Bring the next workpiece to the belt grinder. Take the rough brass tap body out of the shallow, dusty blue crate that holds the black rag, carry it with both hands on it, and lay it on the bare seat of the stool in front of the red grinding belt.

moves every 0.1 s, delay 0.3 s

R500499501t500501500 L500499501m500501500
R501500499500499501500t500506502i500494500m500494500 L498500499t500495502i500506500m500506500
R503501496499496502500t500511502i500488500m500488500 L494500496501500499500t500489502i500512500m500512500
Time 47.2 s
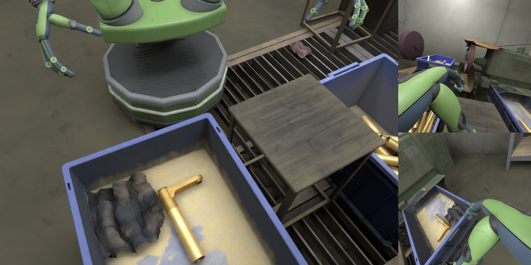C554 R421636414574565483450535421118t515472641i523610644m506610644e373540523 L597636452463563432428528564118t515527641i523390644m506390644e559544560

R507503490499492505500t500511504i500488500m500488500 L487502490502501499500t500489502i500512500m500512500
R512506484498486508500t500512501i500488500m500488500 L480504484503501498500t500492503i500512500m500512500
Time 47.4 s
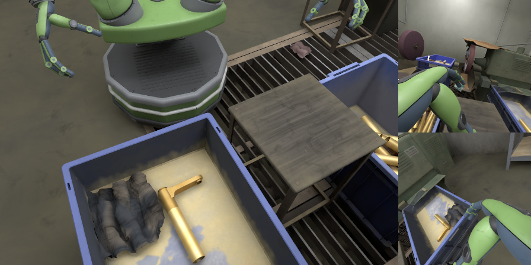C554 R421636414574565483450535421118t515475642i523609644m506609644e373540523 L597636452463563432428528564118t515527641i523391644m506392644e559544560

R518509475497480512500t500509499i500488500m500488500 L471508476504502497500t500490500i500512500m500512500
R525514467495474515500t500505498i500488500m500488500 L461511468506502496500t500492499i500512500m500512500
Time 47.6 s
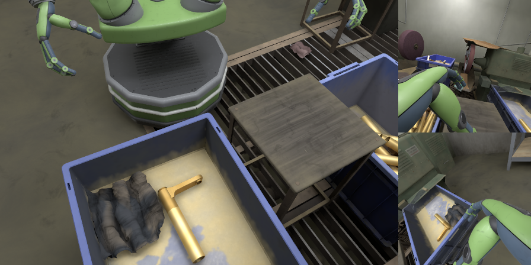C554 R421637413573567485452534419102t515482644i523599644m506600644e373540521 L596636451463564432429528564102t515517643i523401644m506401644e559544560

R531518461494469517500t500505500i500488500m500488500 L453514461507503495500i500512500m500512500
R535521457492465517500t500506501i500490500m500489500 L447517457508503494500t500495500i500512500m500512500
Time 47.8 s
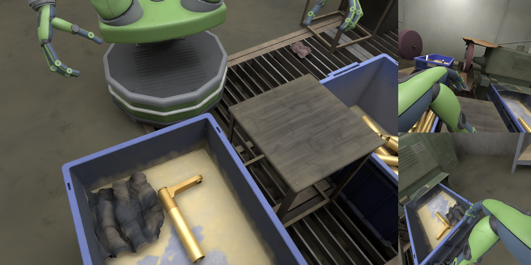C554 R424638410570571491459530414087t515490644i523592644m506592644e373540515 L592637447464565434430527565091t515514645i523408644m506408644e559545559

R537524455491464517500t500508499i500495500m500495500 L444519454508503494500t500492499i500512500m500512500
R538527454490463516500t500508499i500497500m500497500 L442520454508503494500t500491500i500511500m500511500
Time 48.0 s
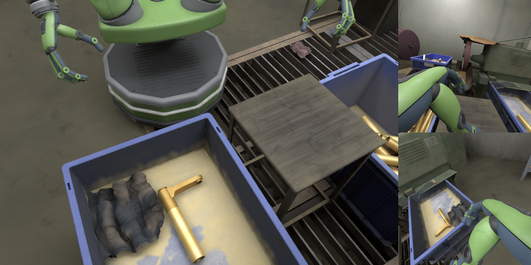C554 R428641405564577500471524408079t515490646i523584644m506585644e372542505 L585640441465569437431527567079t515510646i523416644m506416644e560545557

R538530455490463516500t500506501 L442521454508503494500t500493501i500505500m500505500
R538531456489463515500 L442522454508503495500t500491501i500503500m500503500
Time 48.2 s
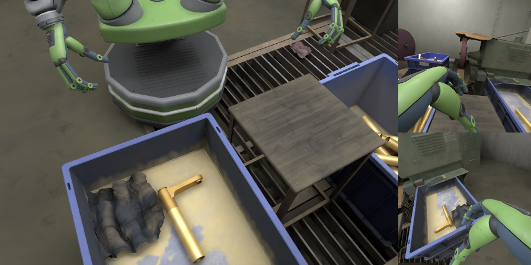C554 R433645398555583508488518402069t515495645i523579644m506579644e372545493 L577643434466573440433526570067t515506644i523424644m506424644e561546552

R538533456488462514500t500505501 L442523454508502495500t500490501
R538534457486462512500 L442524454507502495500t500489501
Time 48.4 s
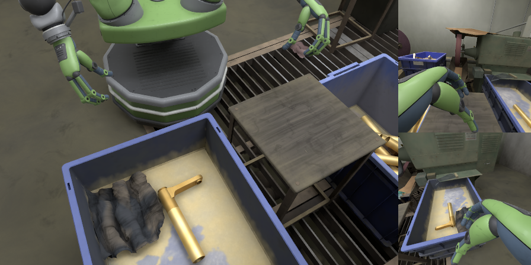C554 R439650391545588514507513401064t515499645i523578644m506578644e373550481 L568646427467576444435525572057t515502645i523430644m506429644e562547545

R538536458485462511500t500504500i500496499m500498499 L443525455507502494500t500497500i500504499m500502499
R537537459484463510500t500501500i500499500m500499500 L444526455507503494500t500489502i499509498m500505499
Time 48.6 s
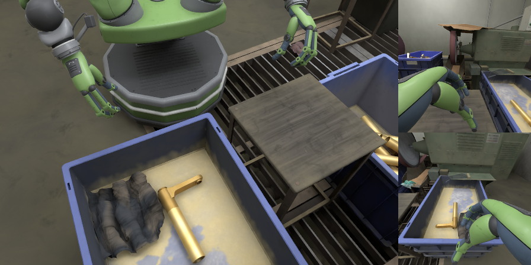C554 R444656384534592518527508404062t515501645i523578644m506578644e374557470 L559650419468579448437523574050t515495646i523430644m506430644e561548537

R536539461484463509500i500501500 L444527455508503494500t500499500i500499500m501500500
R534540462483463508500 L444528455508503494500t500492501i500502500m500501500
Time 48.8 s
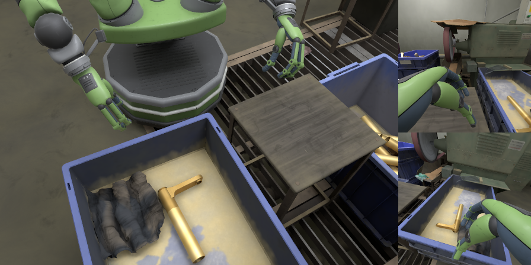C554 R450662377525595517546503411058t515504646i523577644m506578644e375564460 L550655412470582452438522576044t515490646i523431644m506431644e557549527

R533541464482463508500 L445530455507502494500t500502499i501495501m500497501
R531541465481463507500 L446531456507502494500
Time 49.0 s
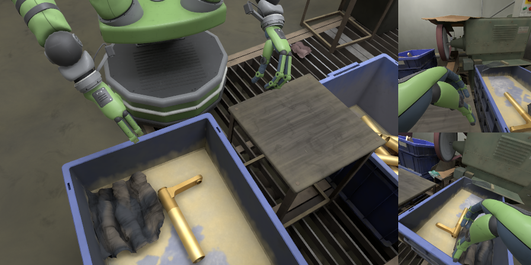C554 R456668370516598513564499423057t515504646i523576644m506577644e377573451 L541659405472585456441520578036t515486647i523436643m506433643e552551517

R530541467480463506500 L446534457507503494500
R527542469479464504500 L447536457508503494500
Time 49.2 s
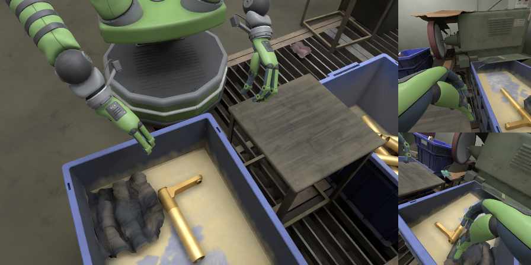C554 R461675364510599506578496438058t515504646i523577644m506577644e379583443 L532664397474588460442519580036t515484647i523434643m506432643e544553507

R525543471478464503500 L449539458508503494500
R523544473477464503500 L450541459509503493500
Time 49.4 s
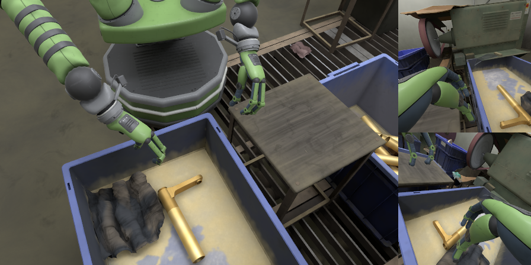C554 R465681358506600497589494456058t515504646i523578644m506577644e381594436 L524670391476590464444517581041t515487646i523431644m506431644e534557499

R520541477478467502500 L455541463508503493500
R516536481480471501500 L461538469507503494500
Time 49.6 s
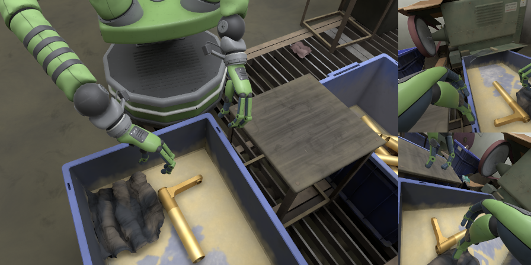C554 R470688353506599487597491475058t515504646i523578644m506577644e382605432 L516676384478593469446515583041t515487646i523431644m506431644e522562490

R513531485482475500500 L467535473505503495500
R511531486481476500500 L471536475506503495500e410571486
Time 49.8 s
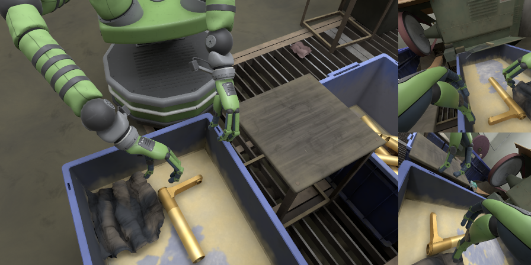C554 R473695348508597476599491496058t515504646i523578644m506577644e384616428 L509684378481595475448512584042t515487646i523431644m506431644e507569484

R510534487479474500500 L472543476507503494500
R509535488478473499500 L475546480508503493500
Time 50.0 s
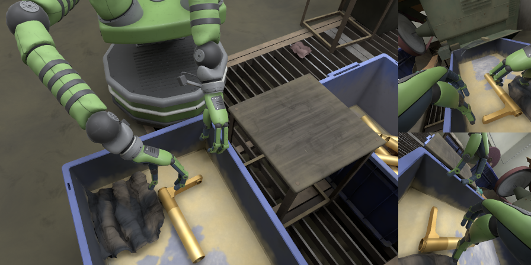C554 R476700345512594468599491511058t515504646i523578644m506577644e386624427 L504690374484596479449510586042t515487646i523431644m506431644e491578480

R507532490480475499500 L481545486507503493500
R505525493483480499500 L488537491506502495500
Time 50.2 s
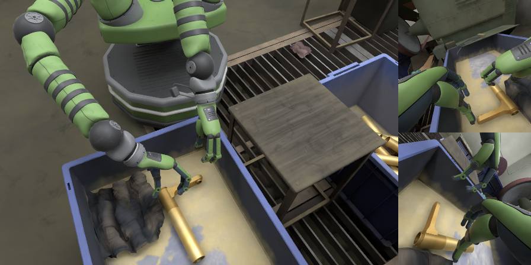C554 R477706342517590460596493525058t515504646i523578644m506577644e387632426 L499696370486598483451508587042t515487646i523431644m506431644e478590478

R503518495487486499500 L494528496504501497500
R502511498492491499500 L497517498502501498500
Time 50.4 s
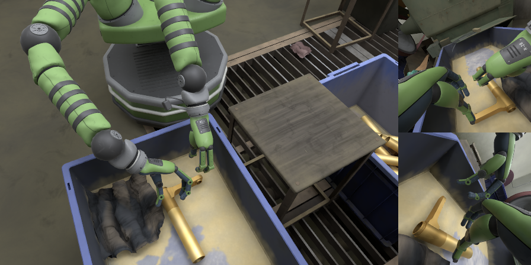C554 R479711340524585453592496540058t515504646i523578644m506577644e388640426 L496704367489599488453506588042t515487646i523431644m506431644e469602477

hold
L500503500
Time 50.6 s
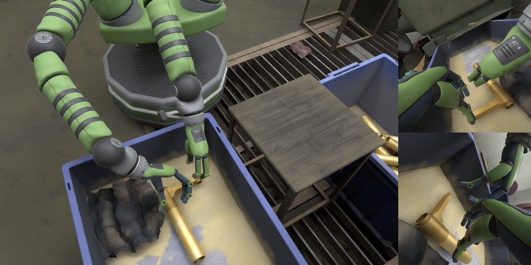C554 R480714338529581449587499549058t515504646i523578644m506577644e389645426 L494709366491599491454504589042t515487646i523431644m506431644e467609475

L501501501500500500500
R500499500 L501500501
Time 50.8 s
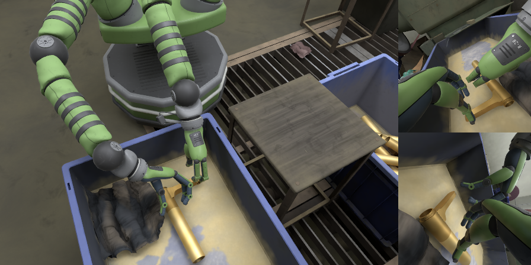C554 R480716338531579447586500552058t515504646i523578644m506577644e390647426 L494711366492599492455504589042t515487646i523431644m506431644e466612475

hold
hold
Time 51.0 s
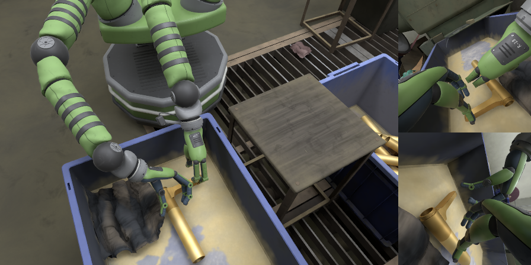C554 R480716338532579447585500552058t515504646i523578644m506577644e390647426 L494712366493599492455504589042t515487646i523431644m506431644e466612475

hold
hold
hold
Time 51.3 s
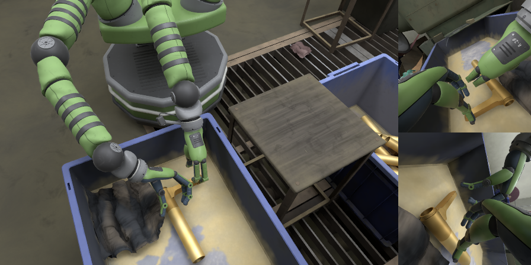C554 R480716338532579447585500552058t515504646i523578644m506577644e390647426 L494712366492599492455504589042t515487646i523431644m506431644e466612475

R500497501 L500498501
L500497501
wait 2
R501499501
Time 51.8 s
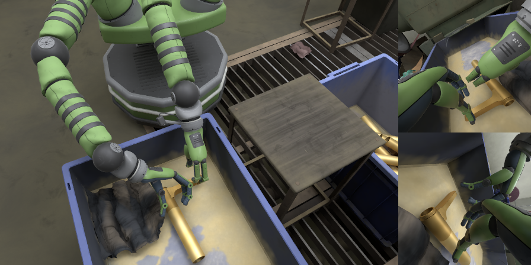C554 R480716338532579447585500552058t515504646i523578644m506577644e390647426 L494712366492599492455504589042t515487646i523431644m506431644e466612475

hold
hold
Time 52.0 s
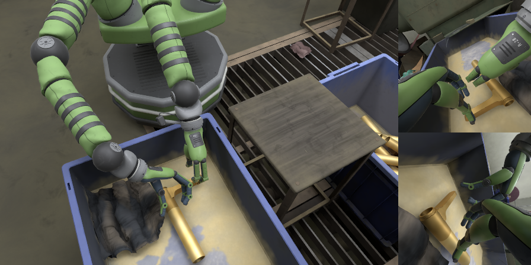C554 R480715338532579447585500552058t515504646i523578644m506577644e390647426 L494711366492599492455504589042t515487646i523431644m506431644e466612475

R501503500 L500503501
R502508499 L500509500
R503518496499500501500 L500520500
R504526494 L499528500
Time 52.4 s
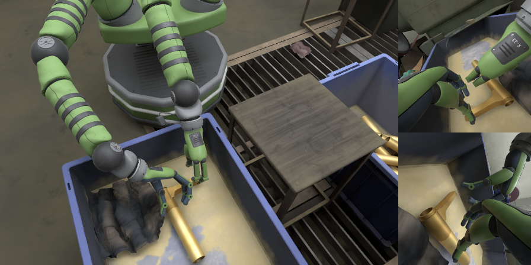C554 R480716338532579447585500552058t515504646i523578644m506577644e390647426 L494711366492599492455504589042t515487646i523431644m506431644e466612475

R505531492 L499532500
R506530493t500502500i500497500m500497500 L499530499t500497500i500502500m500503500
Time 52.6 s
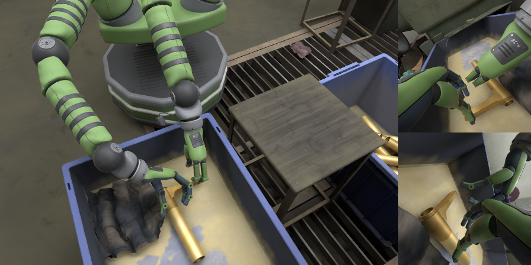C554 R481717338532579447585500552058t515504646i523578644m506577644e391649426 L494713366492599492455504589042t515487646i523431644m506431644e467613474

R505524494t500503501i500498500m500499500 L499525500t500496501i499502500m500502500
R503517496t500513502i499492499m500496499 L499518500t500488501i499507498m500504498
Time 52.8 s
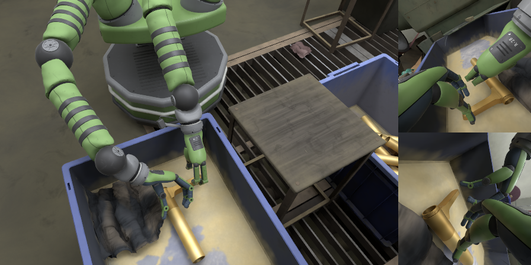C554 R481722336531579447585501552058t515504646i523578644m506577644e395652427 L494718366492599492455504589042t515487646i523431644m506431644e467616473

R502510498t500501500i500499500m500499500 L500510500t500498500i500501500m500501500
Rt501504501i500497500m500498500 Lt500492500i500505499m500503499
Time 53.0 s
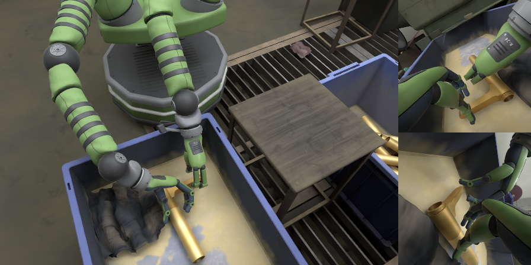C554 R482727335531579447585501552056t515505646i523576644m506575644e399655427 L494723365492599492455504589039t515486646i523432644m506432644e468619472

Rt501498499i501501500m500500501 Lt500505499i500498501m500500501
R501501501t502500499
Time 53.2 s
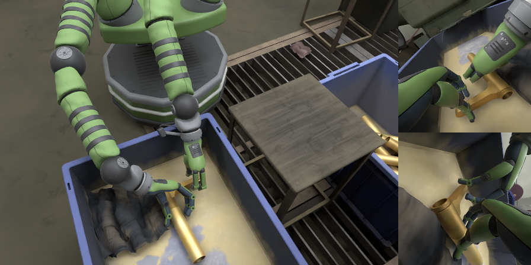C554 R482729334531579447585501552048t514510647i523572643m506574643e401657427 L494726365492599492455504589030t515480647i523436643m506434643e468621472

Rt502499499i500502501 L500499501
hold
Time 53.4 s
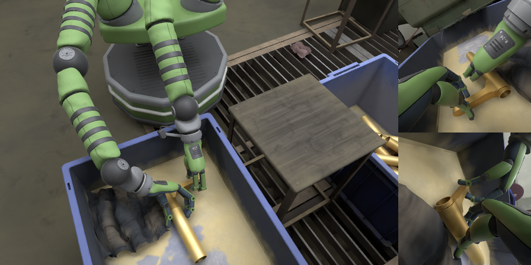C554 R483730334531579447585501552050t514508647i523572643m506574644e402657427 L494727365492599492455504589027t515478647i523437643m506435643e468622472

Ri500499501 Lt500499500i500502500m500502500
R501500501t501507501i500497499m500497499 Lt500496501m500501500
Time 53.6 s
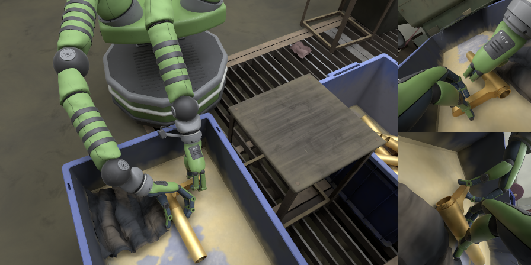C554 R483730334531579447585501552051t514507646i523573643m506574644e402657427 L494727365492599492455504589033t515482647i523435643m506434644e468622472

R501499501t501517502i500491498m500494498 Lt500498500i500501500m500502500
Rt501529502i499484496m500490497 Lt500496500i500504500m500505500
Rt502536500i498479494m500487496
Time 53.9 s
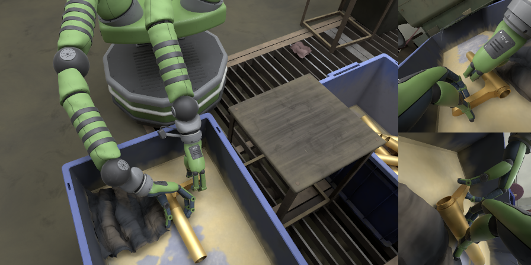C554 R483730334531579447585501552051t514507646i523572644m506574644e402657427 L494727365492599492455504589032t515482647i523435643m506435644e468622472

Rt502534499m500486496 Lt499496500i500504500m500505500
Lt499496500i500499500m500500499
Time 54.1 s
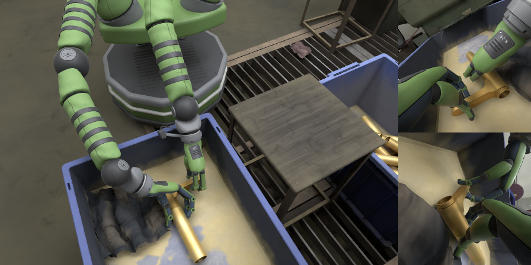C554 R483730334531579447585501552046t514511647i523572643m506574644e402657427 L494727365492599492455504589029t515480647i523436643m506436644e468622472

Lt500496500
Rt502531498 Lt500496500
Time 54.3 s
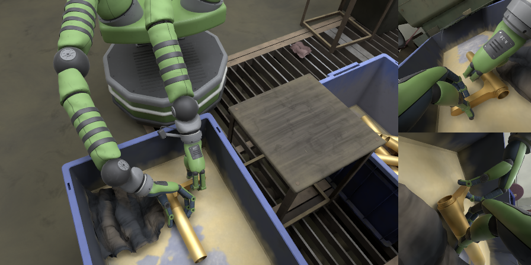C554 R483730334532579447585501552042t514516648i523572643m506574644e402657427 L494727365493599492455504589025t515478647i523438644m506439644e468621472

Lt500496499
hold
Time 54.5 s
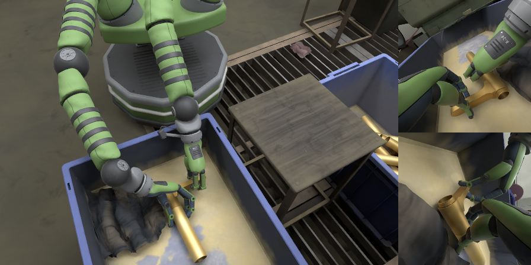C554 R483730334532579447585501553041t514517648i523572644m506574644e402657427 L494727365492599492455504589023t515475647i523437644m506438644e468621472

Lt500496499m500500501
Lt500499500i500501500m500501500
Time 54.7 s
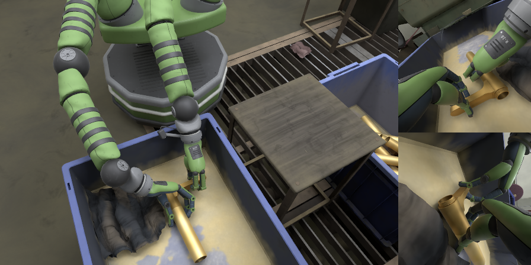C554 R483730334532579447585501553041t514517648i523572644m506574644e402657427 L494727365492599492455504589021t515473647i523437644m506438644e468621472

Lt501487499i499509497m500505498
Lt502474497i498517494m500510496
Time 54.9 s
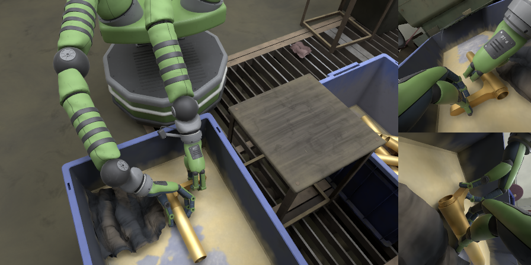C554 R483730334532579447585501552041t514517648i523572644m506574644e402657427 L494727365492599492455504589018t515470646i523436644m506437644e468621472

Lt503465495i498521492m500512495
hold
L500498500t503467494i497522492m499514495
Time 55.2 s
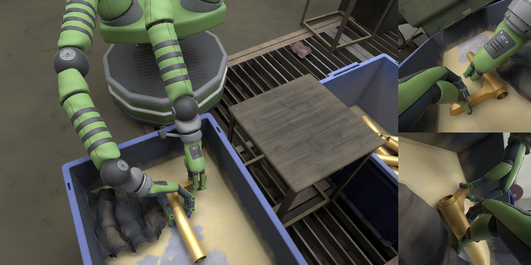C554 R483730334532579447585501552041t514517648i523572644m506574644e402657427 L494727365493599492455504589014t515467646i523438643m506438644e468621472

R501497500 L500497500i496522491m499514494
R501495501 L500494500
R501492501 L500492500e497501502
R501489501 L500488501e496499502
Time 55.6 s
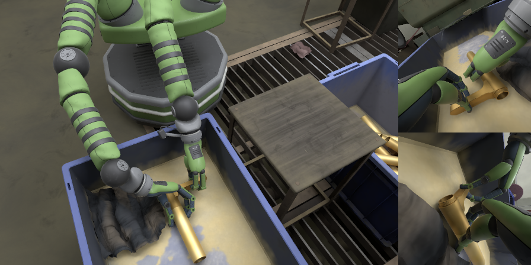C554 R483730334532579447585501552041t514518648i523572644m506574644e402657427 L494727365493599491454504589012t514465647i523438644m506438644e468621472

R501487501 L500486501e496498502
R501487501 L500487501e499495501
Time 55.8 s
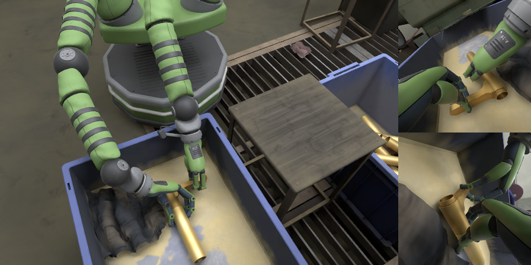C554 R483729334532579447585501552041t514518648i523572644m506575645e401657427 L494726365493599491454504589012t514465647i522438644m506438644e468621472

R500488500 L499489500e500496501
hold
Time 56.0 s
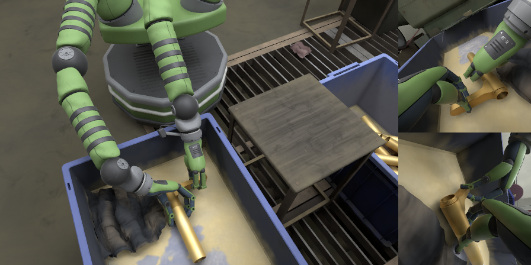C554 R483728334532579447585501552040t514518648i523573644m506575645e401656427 L494724365493599491454504589012t513465647i522438644m506438644e467620473

hold
hold
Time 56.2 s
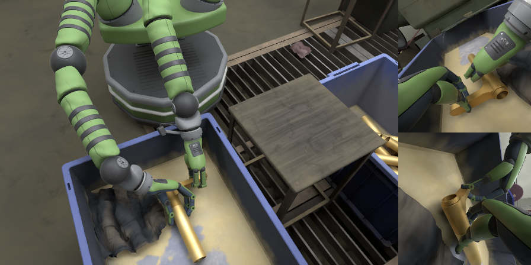C554 R483726334531579447585501552040t513518648i523573644m507575645e400654427 L494722365493599491454504589012t513465647i522438644m506438644e467619473

hold
Rt504529498i497477492m499484494
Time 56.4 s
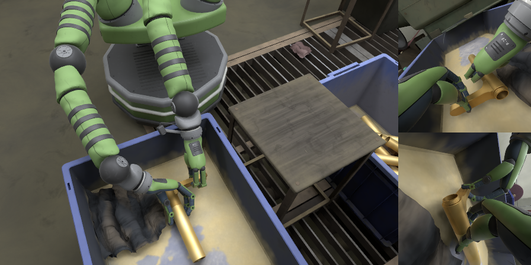C554 R482726334531579447585501553040t513518648i523573644m507575645e400654427 L494722365493599491454504589012t513464647i522438644m506438644e467619473

hold
R501495501 L500498501
R502492501 L500495501
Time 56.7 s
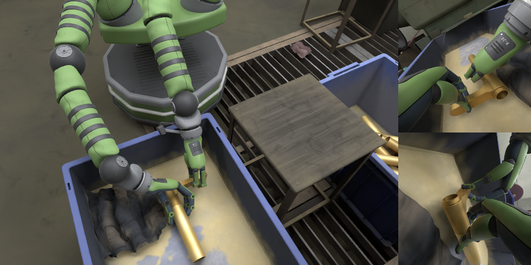C554 R482726334531579447585501553040t513518648i523573644m507575645e400654427 L494722365493599491454504589012t513465647i522438644m506438644e467619473

R502486501 L500489501
R502476501 L500479501t506469493m500515494
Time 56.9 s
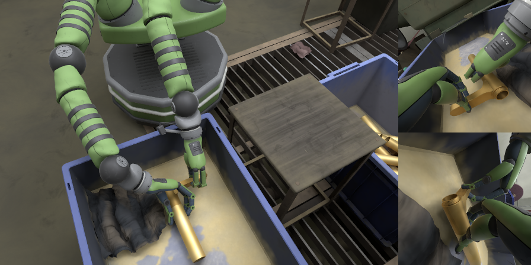C554 R482726334531579447585501553041t514518648i523573644m506575645e400654427 L494722365493599491454504589012t513465647i522438644m506438644e467619473

R503465501 L500468501
R504452501e489477497 L501455502500499500500
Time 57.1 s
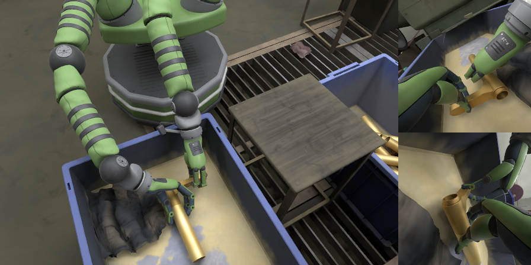C554 R483725334531579447585502553041t514518648i523573644m506575645e400653427 L494721365493599491454504589012t513465647i522438644m506438644e467618473

R506441502499500499500 L502444503500498500500
R510433504499498498500 L504436505500497500500
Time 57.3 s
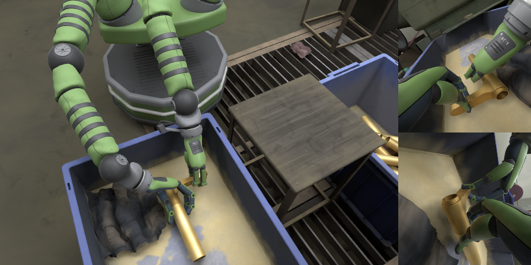C554 R483722334531579447585502553041t514518648i523572644m506575645e399651426 L494718365493599491454504589012t514465646i522438644m506438644e466615474

R515430507498497498500 L508433509500496499500e489470518
R524431512498495498500 L515436515500495499500e489469520
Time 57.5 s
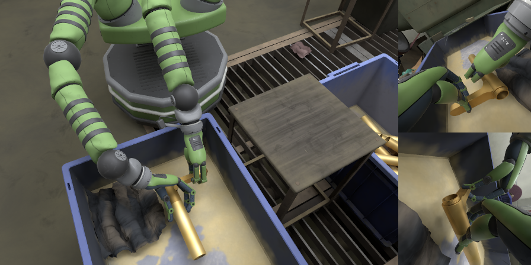C554 R483715334531579447585502553041t513518648i523572644m506575645e397646426 L494711365493599491454505589012t514465646i522438644m507438644e465611476

R532437519498494498500 L522441521499493499500
R541447525498493498500t505530498i498477493 L531451528499492499500
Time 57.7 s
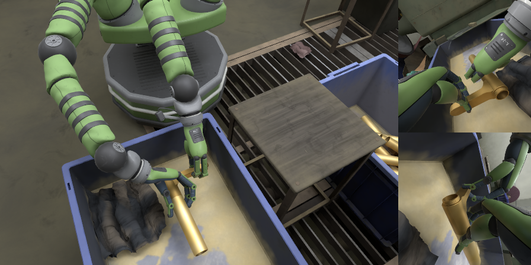C554 R484705335532579448584501554041t513518648i523572644m506575645e396641425 L495701366493599491452505588012t514465646i522438644m507438644e464605479

R549457531498493497500 L537461534499492498500
R555467535498493497500 L543471538499492498500
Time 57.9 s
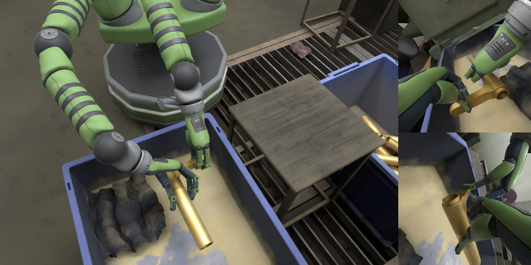C554 R488695336534578448582501557041t513518648i523572644m506575645e396636425 L498691368494599490450506586012t514465646i522438644m507438644e462600482

R558475538498493497500 L547480540499493498500
R560482540498494497500 L549486541499493499500e515466513
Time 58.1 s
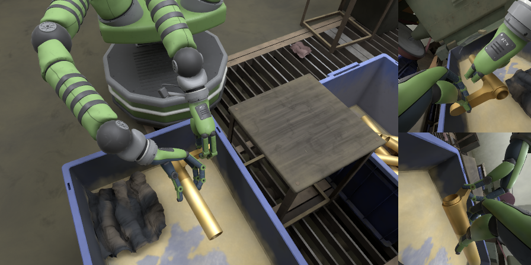C554 R494687340537578449580501560041t514518648i524572644m506575645e398632425 L503683372495599488446507584012t514465646i522438644m507438644e461594486

R561487541498494498500 L550492542500494499500e522465510
R561491541498495498500 L551496543500494499500
